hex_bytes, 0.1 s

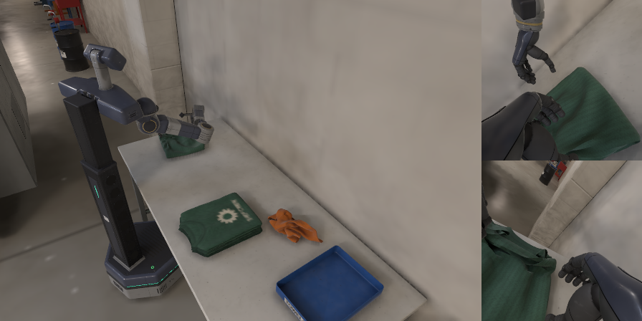R -319 1100 1911, -4 99 14, -29 -14 95, 60, tips 15 9 125, 21 84 125, 4 84 126, -13 85 121, -27 87 110. L -492 1100 1813, 0 100 2, -90 1 -44, 60, tips 15 -9 124, 21 -84 125, 4 -84 125, -13 -85 122, -28 -87 109. Base. Camera 1231, 0 59 81, 100 1 0

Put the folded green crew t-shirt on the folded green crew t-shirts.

7F57A77FF7F78047C35FD80080080080080080080080080080080080080080080084D80580182A8007185CD800800800800800800800800800800800800800800800800800800
